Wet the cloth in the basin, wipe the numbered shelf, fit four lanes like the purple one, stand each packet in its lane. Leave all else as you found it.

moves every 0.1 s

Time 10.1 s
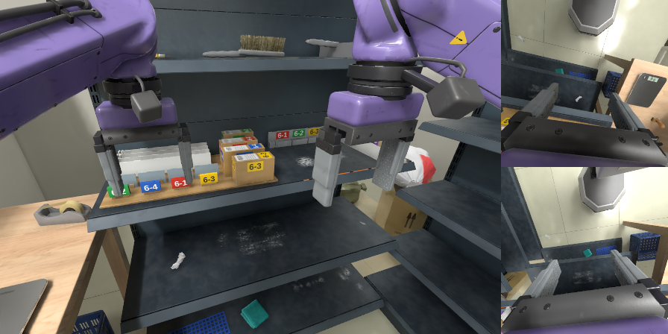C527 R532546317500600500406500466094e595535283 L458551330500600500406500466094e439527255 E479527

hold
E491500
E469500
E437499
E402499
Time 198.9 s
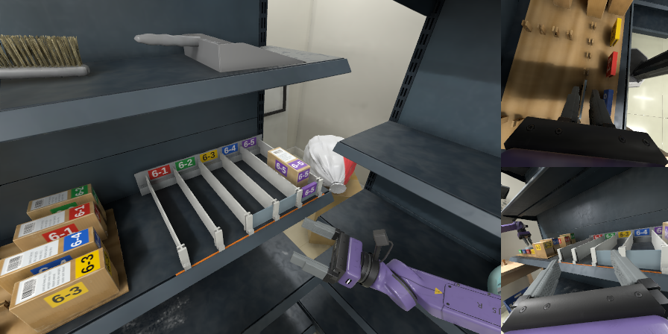C535 R523610335410485541542500591093e626585256 L331606279542587527553501415022e367572206 E500534

hold
L500500500
hold
hold
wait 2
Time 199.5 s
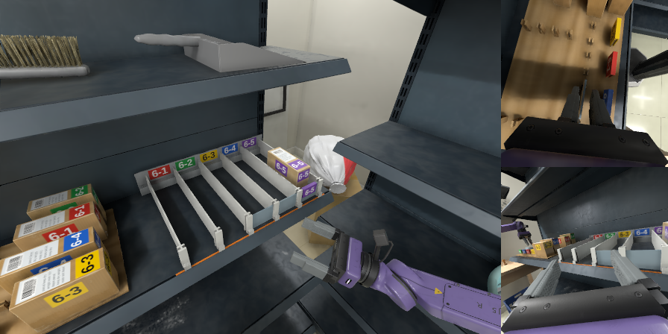C535 R523610335410485541542500591093e626585256 L331606279543587526553500415022e367572207 E500534

L501508500
L502516500e501503496
L502524499e501505495
L501527499e501504496
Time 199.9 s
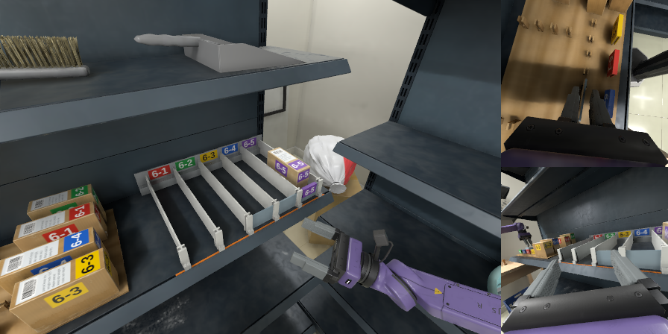C535 R523610335410485541542500591093e626585256 L331610279543587526553500415022e367573206 E500534

L500525500e500506498
L500521500
L500513500
hold
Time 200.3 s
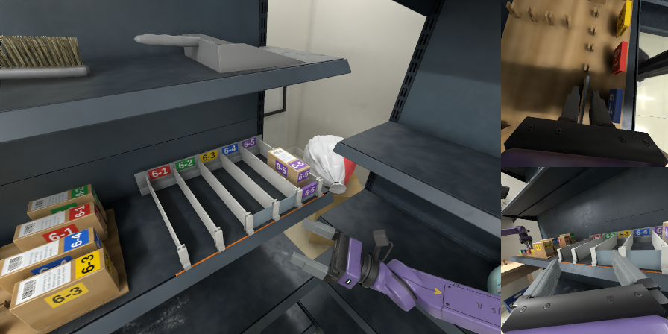C535 R524610335410485541542500591093e626585256 L331617278543587526553500415022e368575205 E500534

hold
hold
L500500500500500500478
hold
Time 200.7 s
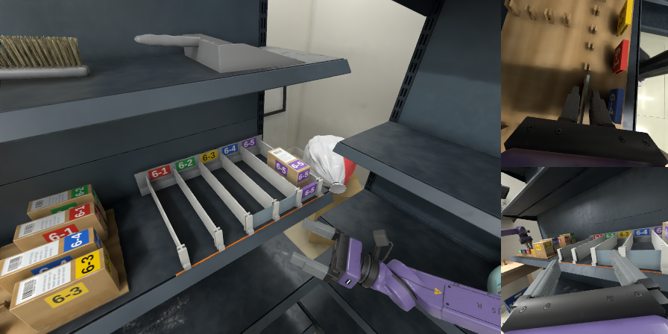C535 R524610335410485541542500591093e626585256 L331618278543587526553500415017e368575205 E500534

hold
hold
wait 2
L499491500
L499483500
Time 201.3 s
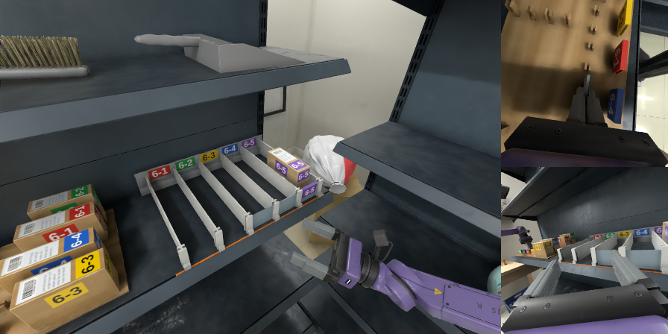C535 R524610335410485541542500591093e626585256 L331617278543587526553500415007e368575205 E500534

L504478500
L512477500501501500500
L527477500501503499500
L541475500501504498500
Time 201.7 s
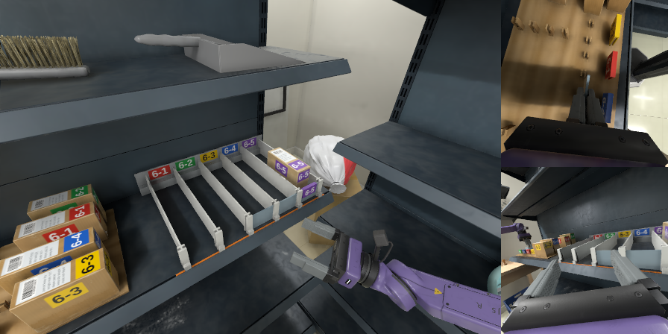C535 R524610335410485541542500591093e626585256 L335610278543586526551500414007e368573204 E500534

L555473500501505497500
L565473499501505497500e514502474
L571476500502506496500e514505475
L574479501502506496500
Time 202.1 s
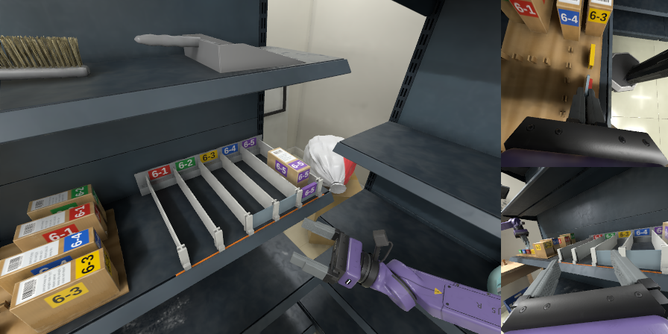C535 R523610335410485541542500591093e626585256 L355602278547585525547500412007e372574196 E500534

L576483503502506496500
L576487504501506496500
L577491507501505496500e504518493
L576493510501505496500e500517498
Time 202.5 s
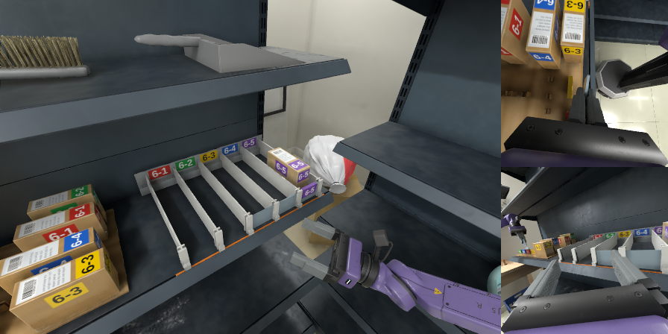C535 R523610335410485541542500591093e626585256 L378598280551583523541500409007e375579192 E500534

L576495514501504497500
L575496518501504497500
L574497522500504497500
L572498526e481508532
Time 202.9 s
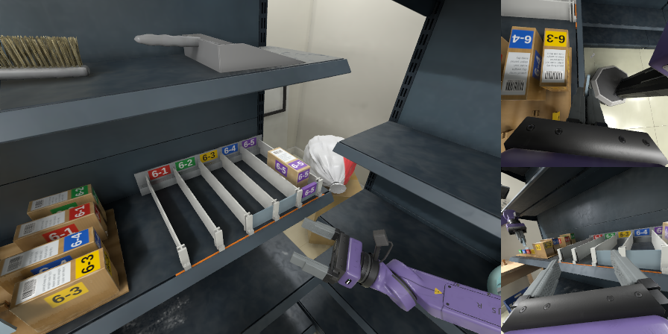C535 R523610335410485541542500591093e626585256 L402597285554582521537499407007e373584195 E500534

L571499530500502498500e478503541
L569499534e477498548
L568500537e477495557
L566500540e479489566
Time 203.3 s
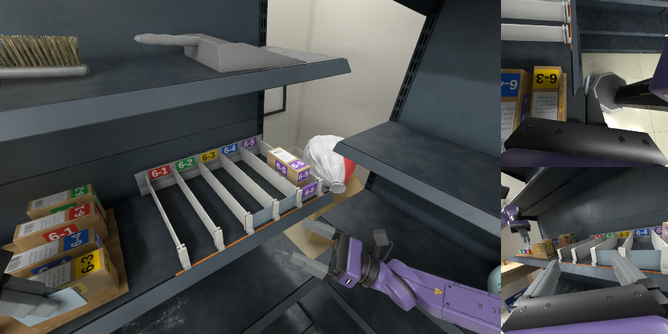C535 R523610335410485541542500591093e626585256 L423597295554582520536499407007e366584209 E500534

L564500542
L563500544501499499500
L563500546501498500500
L562501547500496501500
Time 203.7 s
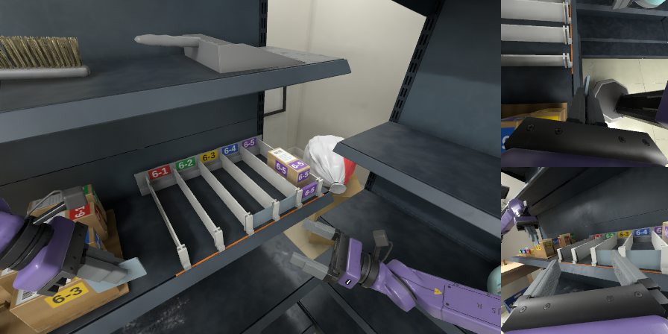C535 R524610335410485541542500591093e626585256 L443597309554582520537499407007e362580233 E500534

L561501549500495501500
L560501549500494502500
L559501550500494502500
L558502550500493502500e536490577
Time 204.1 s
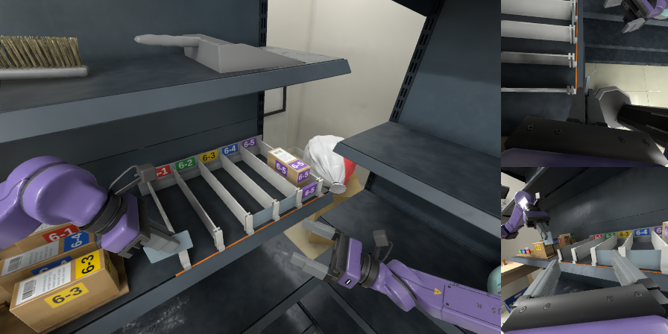C535 R523610335410485541542500591093e626585256 L461597324551583522542499409007e367575260 E500534

L557504552500492503500
L556506552500492503500
L553509551499491503500
L549511549499492503500
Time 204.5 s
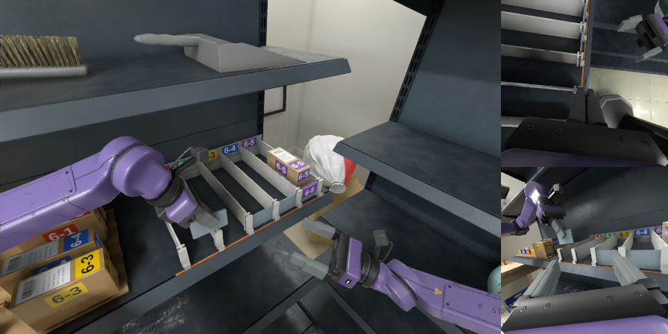C535 R523610335410485541542500591093e626585256 L478599339546585525550499413007e381572282 E500534

L540512541499493503500
L531510532500495502500
L519507520
hold
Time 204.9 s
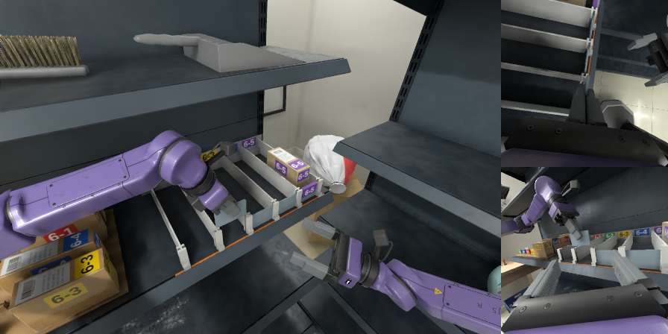C535 R523610335410485541542500591093e626585256 L488602349542587527554500416007e392570292 E500534

L503501504500499500500
hold
hold
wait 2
L500500500
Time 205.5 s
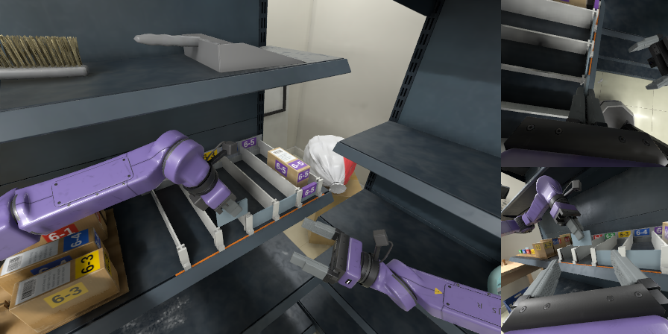C535 R523610335410485541542500591093e626585256 L488602350542587527555500416007e394570293 E500534

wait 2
L500505500
L500509500
L500512500
L500512500
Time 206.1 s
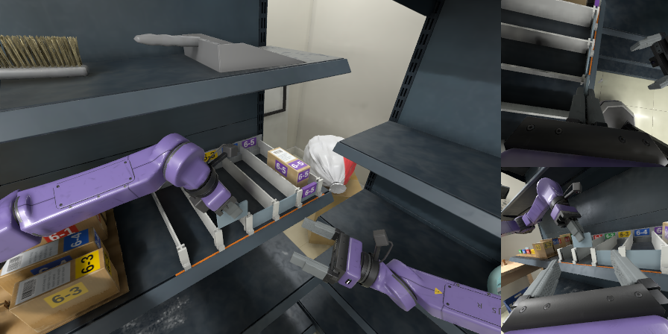C535 R523610335410485541542500591093e626585256 L488604350542587527555500416007e393571293 E500534

L500509500
hold
hold
hold
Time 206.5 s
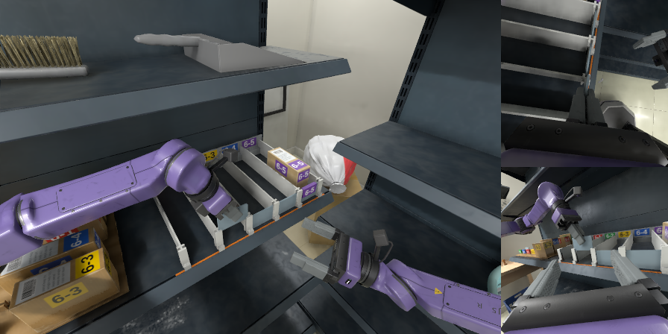C535 R523610335410485541542500591093e626585256 L488607350542587527555500416007e393572293 E500534

hold
L500510500
L500519500
L500529500
L500532500
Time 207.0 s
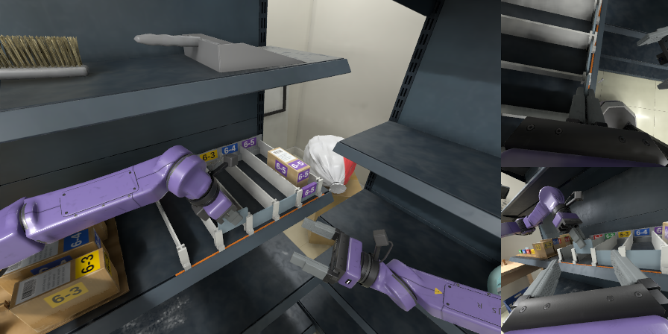C535 R523610335410485541542500591093e626585256 L488611350542587527555500416007e393574293 E500534

L500529499
L500523499
hold
L500507500500500500515
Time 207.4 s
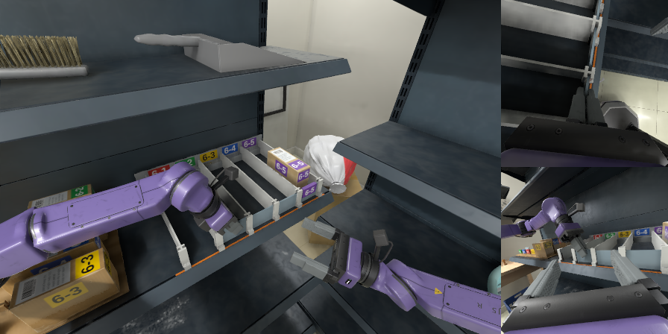C535 R523610335410485541542500591093e626585256 L488619350542587527555500416007e392577293 E500534

hold
hold
hold
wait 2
L500489499
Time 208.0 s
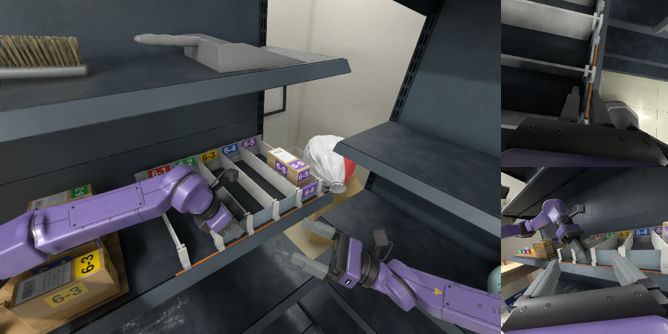C535 R523610335410485541542500591093e626585256 L488620350542587527555500416022e392577293 E500534

L500479500e502494501
L501469500
L500468500
L494473497
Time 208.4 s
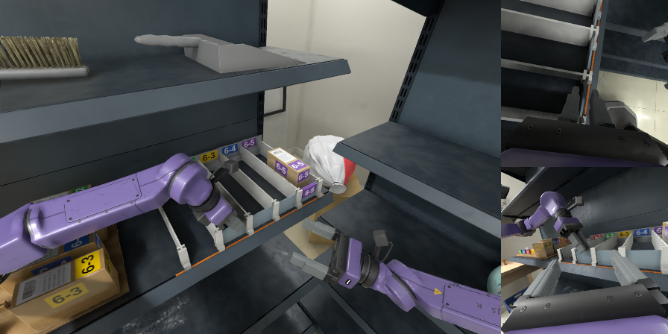C535 R523610335410485541542500591093e626585256 L488613350542587527555500416022e393575293 E500534

L484479492501500499500
L470482484502500497500
L457480477503500496500
L447479472503500495500
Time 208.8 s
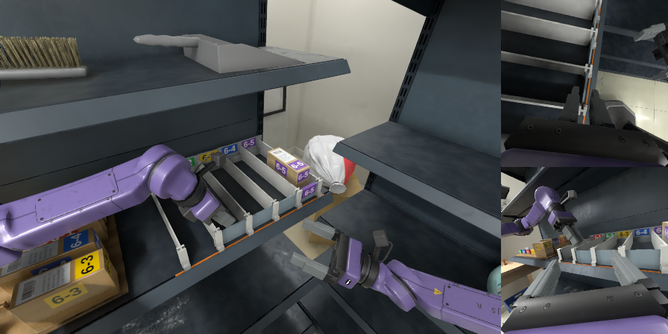C535 R523610335410485541542500591093e626585256 L481606346544585529555500416022e386574287 E500534

L441479469503500495500
L438482467503500495500
L436484465502500495500
L435486464502500495500
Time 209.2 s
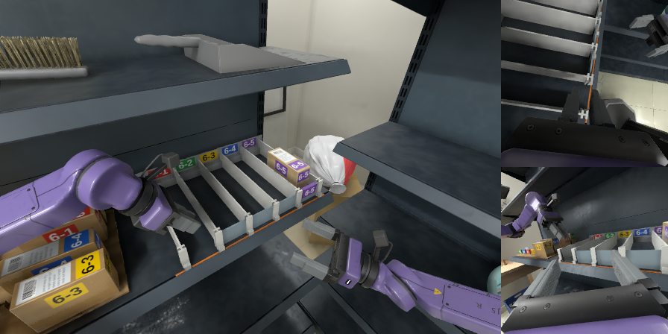C535 R524610335410485541542500591093e626585256 L462600336549581532555500417022e371575269 E500534

L434488464502500496500
L434490464502500497500
L434492464502499497500
L434493464
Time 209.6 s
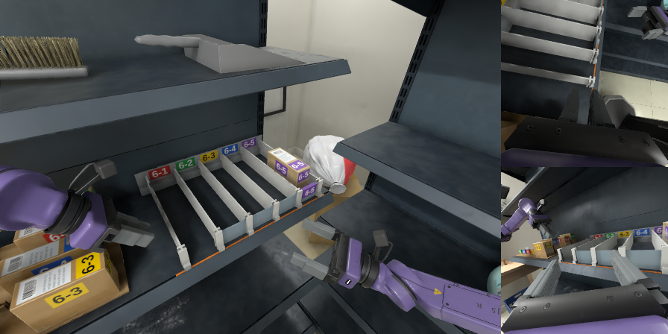C535 R524610335410485541542500591093e626585256 L441596326552578534556500417022e362578244 E500534

L434495463
L433496463500499499500e504510431
L433498463500498500500e509509434
L433499463e513506440
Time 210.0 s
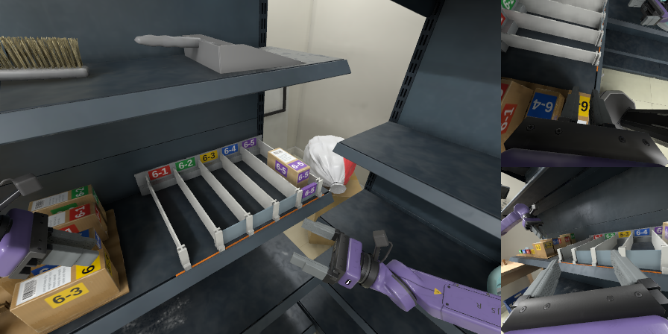C535 R524610335410485541542500591093e626585256 L421595314553577536557500418022e363582221 E500534

L433500463499498501500
L432501463499499502500
L432503464498499503500
L431504464498499503500e515497466
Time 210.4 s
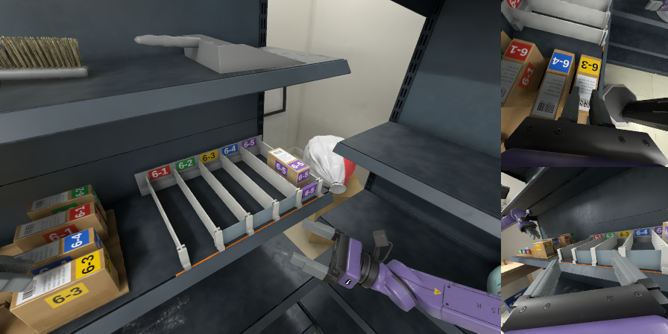C535 R524610335410485541542500591093e626585256 L399595303551578537558500419022e367584205 E500534

L431505465498499503500e515493470
L431505466498499503500
L430506466498499504500
L430508467497500504500
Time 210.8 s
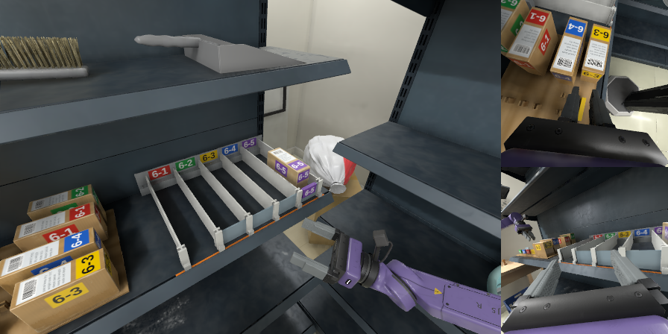C535 R524610335410485541542500591093e626585256 L378597293548580536559501419022e371582197 E500534

L429509468497500504500
L429509469497501504500e501479500
L429510470497501504500e499478504
L428511471497502504500e497476509
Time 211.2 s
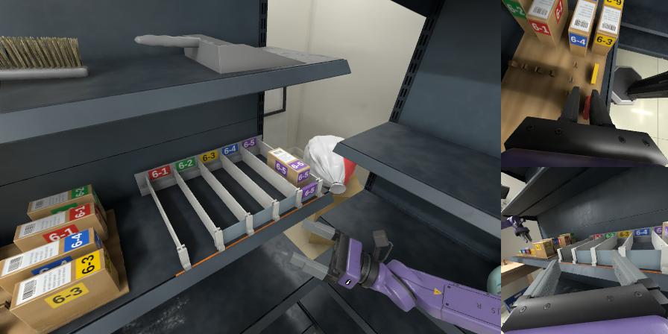C535 R524610335410485541542500591093e626585256 L356599283546582534559501419022e373577195 E500534

L428511472497502504500
L428512472497503504500
L429512472497503504500
L430513473497504503500
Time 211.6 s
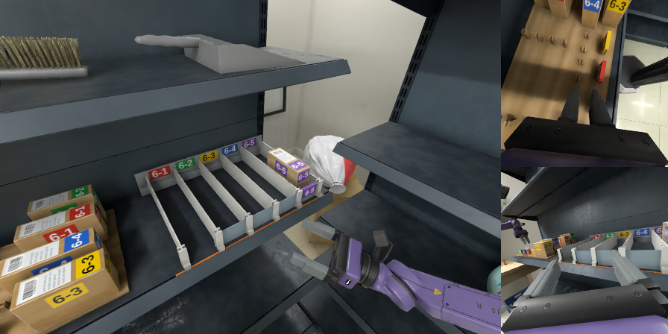C535 R524610335410485541542500591093e626585256 L334603274544585530556501417022e370570201 E500534

L433512475498504503500
L444511480498504502500
L457509485
L473507490
